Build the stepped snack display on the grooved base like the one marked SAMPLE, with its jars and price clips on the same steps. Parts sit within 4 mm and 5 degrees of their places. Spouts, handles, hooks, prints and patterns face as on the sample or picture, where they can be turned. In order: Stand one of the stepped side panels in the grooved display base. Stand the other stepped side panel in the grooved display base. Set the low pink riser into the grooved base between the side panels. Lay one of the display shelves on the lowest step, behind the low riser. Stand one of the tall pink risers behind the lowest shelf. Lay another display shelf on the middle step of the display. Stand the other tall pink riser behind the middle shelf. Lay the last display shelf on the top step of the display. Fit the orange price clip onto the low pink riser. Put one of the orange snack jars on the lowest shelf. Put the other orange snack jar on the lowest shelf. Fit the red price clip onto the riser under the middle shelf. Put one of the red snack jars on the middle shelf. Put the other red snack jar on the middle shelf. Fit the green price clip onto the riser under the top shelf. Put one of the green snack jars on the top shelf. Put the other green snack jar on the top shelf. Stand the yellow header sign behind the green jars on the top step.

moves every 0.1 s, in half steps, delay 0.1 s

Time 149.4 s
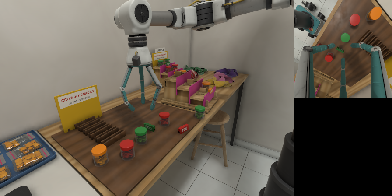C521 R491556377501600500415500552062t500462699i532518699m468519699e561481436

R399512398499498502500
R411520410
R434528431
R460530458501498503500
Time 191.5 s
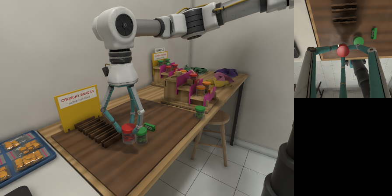C521 R483562357500600500596500529039t500475698i522513699m478514699e546489419

R562424587501496498500
R573434598501496498500
R578446605501494498500
R581456608
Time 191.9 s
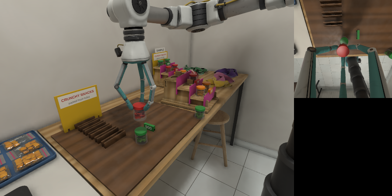C521 R493551371500600500595500531039t500475698i522513699m478514699e555483432

R580464610501496498500
R579468612501496498500
R579470612501496498500
R579468612501496498500
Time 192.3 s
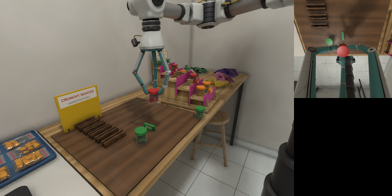C521 R506545390500600500594500533039t500475698i522513699m478514699e570479446

R580468610501496498500
R580468610501496498500
R582470611501494498500
R581470613
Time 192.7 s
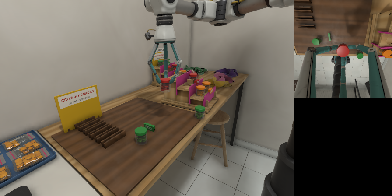C521 R519540408500600500593500536039t500475698i522513699m478514699e589477457

R581470613500496500500m520487493
R579470612500496500500
R580472610
R581476613501496498500
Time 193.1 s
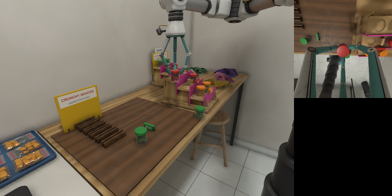C521 R531536427500600499592501538039t500474698i522513699m478513699e610474462

R581486613501496498500
R578502609501496498500
R574520600503496499500
R561546584503496499500
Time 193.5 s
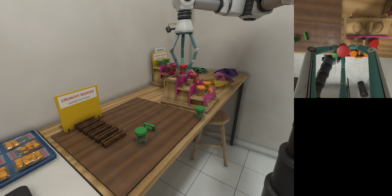C521 R544534445500600499592500540039t500474698i522513699m477513699e628472463

R548568565
R532576541e545516492
R517568521e527512494
R508544508
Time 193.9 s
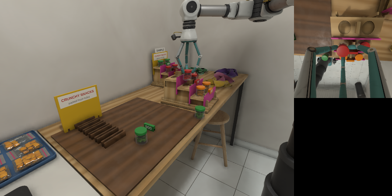C521 R552545456501600500591500541039t500474698i522513699m477513699e639475462

hold
R501506498
hold
hold
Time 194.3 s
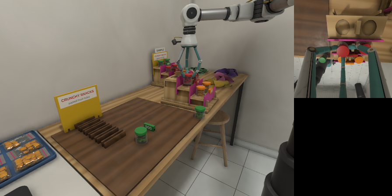C521 R552549457501600500591499541039t500474698i522513699m477513699e640475462

hold
R500498496499500502500
hold
R500500496
R497504497
R497508497
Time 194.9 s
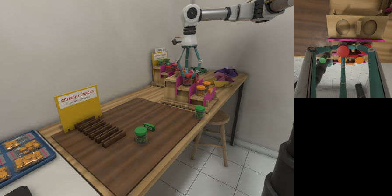C521 R552549457500600500591500541039t500474698i522513699m477513699e641475462

R497510497501500498500t500514497m520487492
R499510497
R500510496
R500510496
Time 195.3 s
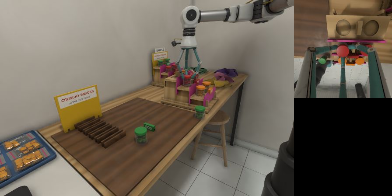C521 R552551457501600500591500541039t500474699i522512699m478513698e640476462

R500510496
R499508497
R501508498
hold
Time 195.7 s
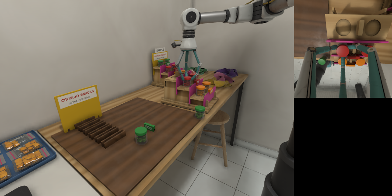C521 R552553457501600500591499541039t500474699i522512699m478513698e640477462

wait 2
Rt500511497i485491495m515491495
R499498497t500504499i495497499m505497499
Rt500499500i501500500m499500500
Rt500499500i501501500m499501500
Rt500498500i501501500m499501500
Rt500498500i502501500m499501500
Rt500495500i505503500m496502500
Ri505503500m495502500
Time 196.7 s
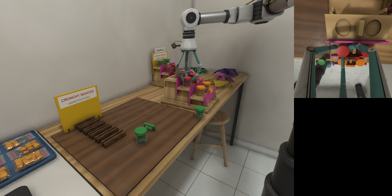C521 R552554457501600500591499541044t500471699i524514699m475514699e640477462

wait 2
R500496496t500499500
Rm500501500
Rm500501501
R500496496
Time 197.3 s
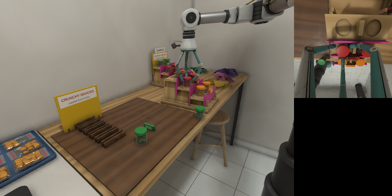C521 R552554457501600500591499541055t500466699i529517699m471517699e640477462

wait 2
R500474496500498500500
R497452492t500502501i498499501m503498500
R485428480500488500500t500504501i496498501m505497500
R472424464500478500500t500504500i496498500
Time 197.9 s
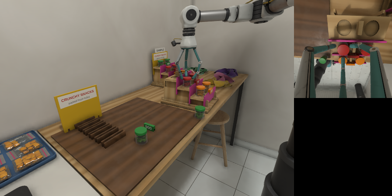C521 R552550456500600500591500542053t500467700i528516700m472516700e640476462

R456442446501464498500t500506500i495497500m505497500
R445468432501456498500t500502499i497498499m502498499
R441496426501452498500t500507498i490494497m509495497
R438514422501450498500t500502499i497499499m502499499
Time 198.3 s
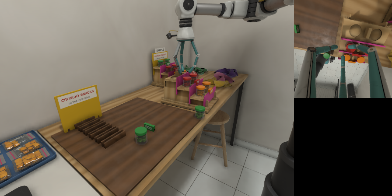C521 R545541448501600500581499558040t500472699i523513699m478513699e633474463

R439526420501450498500t500507499i492495498m508495498
R439534420501450498500t500499502i504502502m496502502
R439536420500450500500m496502502e420514493
R438538422500450500500t500497501
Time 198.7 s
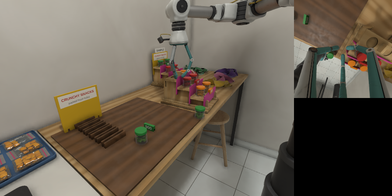C521 R535546436502600501562498579032t500476699i519511699m481511699e619477463

R438538422500450500500
R438538422501450498500
R439538420501450498500
R439538420501450498500
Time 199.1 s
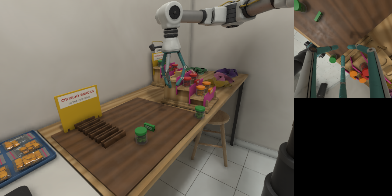C521 R525552424502600502538497593037t500475700i522512700m478512700e605479461

R439538420500450500500
R438538422500450500500
R438540422500450500500
R438540422501450498500
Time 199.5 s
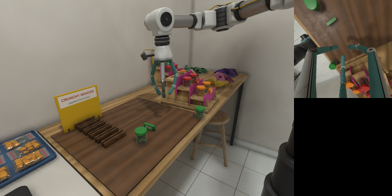C521 R515559412503600503510497599037t500475699i522512700m478512700e591483456

R439538420501450498500
R439538420501450498500
R439542420501450498500
R441546426501452498500
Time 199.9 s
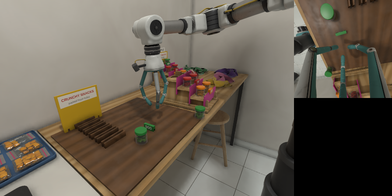C521 R505565400503600504482497598037t500475699i522512700m478512700e577486449

R452550440500460500500
R467550457500470500500
R483536475
hold
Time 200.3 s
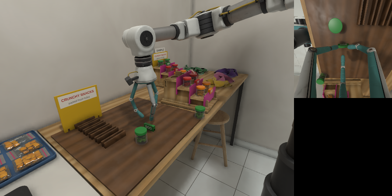C521 R498573390504600504462497592037t500475699i522512700m478512700e566490441

hold
hold
hold
hold
R500512500
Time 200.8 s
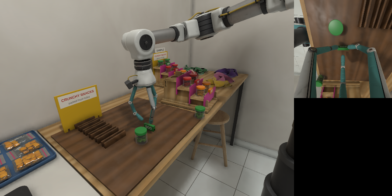C521 R497575390503600504460497592037t500475699i522512700m478512700e565491440

R499528502
R501538503
R502540501t500503500i497498500m503499500
R502536501t500508500i492496500m508496500
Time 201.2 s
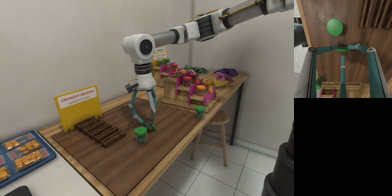C521 R497579390503600504460497592037t500475699i522512700m478512700e566493439

R502532501t500501499i498499499m502499499
R500522500t500506498i492496497m508495497
Rt500502500i498499500m502499500
R501502498i498499501m502499501
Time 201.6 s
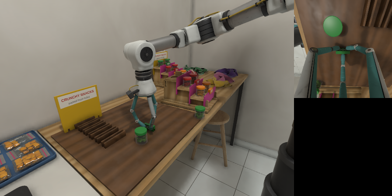C521 R497584391503600504460497592021t500482698i514508698m486508698e566495439

Rt500502501i499499501m501499501
Rt500504500i496498500m503498500
Rt500504500i496498500m504498500
Rt500504500i500501500m499500500
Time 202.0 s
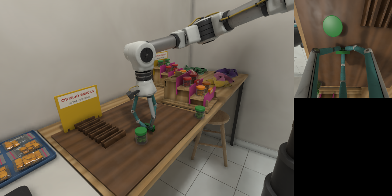C521 R498585391503600504460497592017t500485699i513507699m487508699e566496439

Rt500504500i501501500
Rt500505500
Rt500502499i496497498m505497498
Rt500506497i488493496m514492495
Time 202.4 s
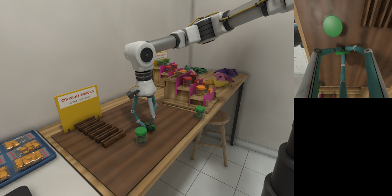C521 R498585391503600504460497592016t500489700i513508699m485509700e566496439

Rt500512495i481489493m521488492
Rt500514495i482492493m522487491
Rt500513495i485497495m522485490
Ri486500495m521483490
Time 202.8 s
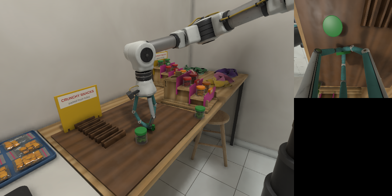C521 R498585391503600504460497592006t500492698i507499697m489509699e566496439

Ri485501495m518483491
Rm518482492
Ri485502495m518482491
hold
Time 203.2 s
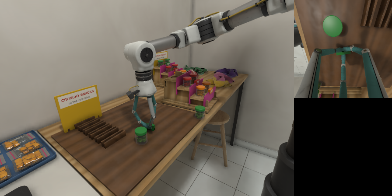C521 R498585391503600504460497592006t500493697i506501697m487509699e566496439

Ri485502495m519482490
R503486499i486494494m522487491
R505464504500504500500
R513440519500512500500
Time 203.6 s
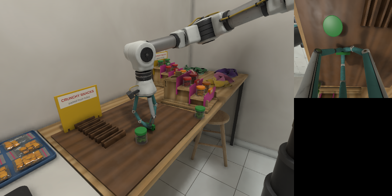C521 R498584391503600504460497592006t500493697i505501697m487508699e566495439

R529424543500526500500
R543420565500538500500t500512496m519484491
R554422581499546502500
R560430588499550502500
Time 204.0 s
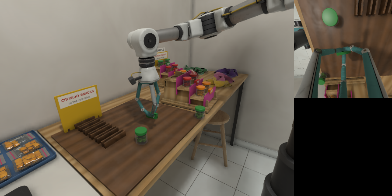C521 R502573398503600504473497596006t500493697i506499697m489510699e571490444

R561432590498552499500
R560434592498552499500
R561434590498552499500m518483491
R560434592500552500500
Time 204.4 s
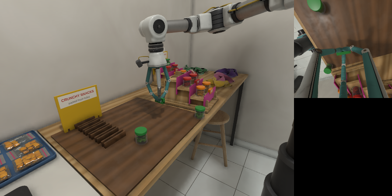C521 R512562413503600502502498600006t500493697i506499697m489510699e585485453

R561434590500552500500
R559434590501552498500
R559434590501552498500
R559434590501550498500m517483491
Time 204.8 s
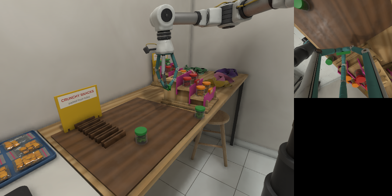C521 R521552428503600500530499595006t500493698i506499697m488509699e600480460

R561434590501552498500
R561436590501552498500
R561434590501552498500
R559438590501552498500
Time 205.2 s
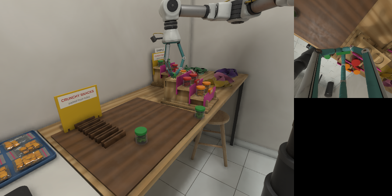C521 R531542443504600499556498583006t500493698i506499697m488509699e613475463

R561442590501552498500
R561452590501552498500
R561464590501550498500t500513495m517482491
R559488585499548497500
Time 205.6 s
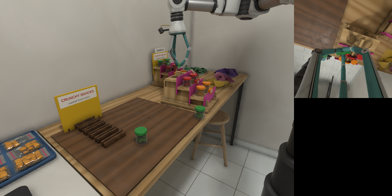C521 R540533458504600498578498563006t500493698i506499697m488509699e624471464

R556522575501546498500
R547550558501536498500
R532564536501524498500e535514496
R517554516
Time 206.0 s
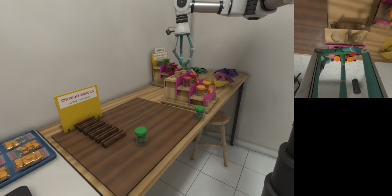C521 R549537470505600496590497543006t500492698i506499697m487508699e633472463

R507534503
hold
R500502496502500501500
hold
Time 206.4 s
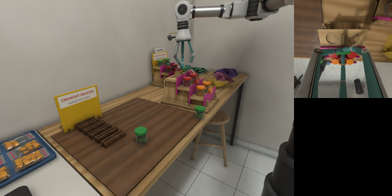C521 R550543472505600496592497540006t500492698i506499697m487508699e635473463

hold
R499498497
R499502497498506499500
R499506497495510496500
R497508497494514493500
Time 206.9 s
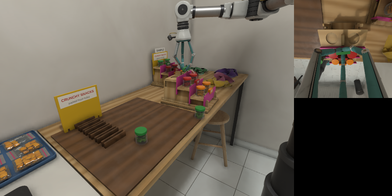C521 R550543472505600497592497539006t500492698i506499697m487508699e635473463

R496510498494514493500
R496510498496512494500
R498510499497510497500
R501510498
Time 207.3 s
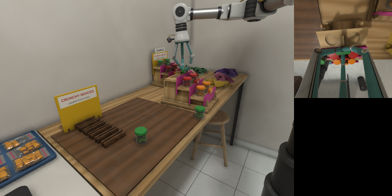C521 R550545472508599493594495532006t500492698i506499697m487508699e632474463

R501512498
R502512496
R502512496
R500512496
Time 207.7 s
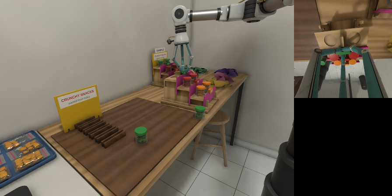C521 R550547472508599492595494530006t500492698i506499696m487508699e632475463

R499512497t501513495m517482492
hold
R501506498
hold
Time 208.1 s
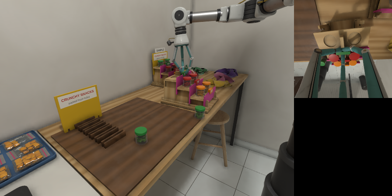C521 R550549472508599492595494530006t500492698i505499696m487508700e632475463

hold
R502506496t501515494i483494493m520481490
R501508498t501517493i481493492m522480489
R501512498t501517493
R503514499t501517493
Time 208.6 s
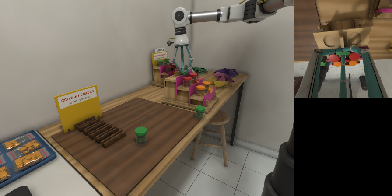C521 R550549472508599492595495530005t500493697i505499696m487508699e632476463

Rt501516493i481493491
Rt501516493
R503506497
R503500497
R503494497
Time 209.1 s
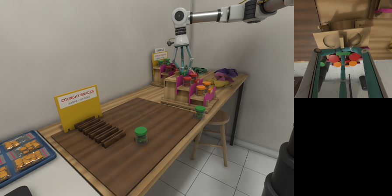C521 R550549472508599492595495530005t500493697i505499696m487507699e632476463

R501488498
R501488498
hold
hold
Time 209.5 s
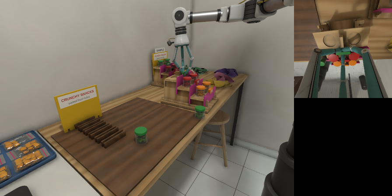C521 R550548472509599492595494530005t500493697i505499696m487507699e632475463

hold
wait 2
R500500496
R500504496t501512495i486495494m517485492
Rt500504499i495498498m506495498
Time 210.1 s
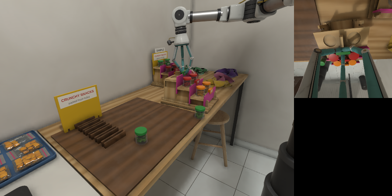C521 R550548472508599492595494530005t500493697i505499696m487507699e632475463

Rt500499500i501500500m499500500
Rt500499500i501501500m499500500
Rt500499500i501501500m499500500
Rt500498500i502501500m499501500
Rt500494500i506505500m496502499
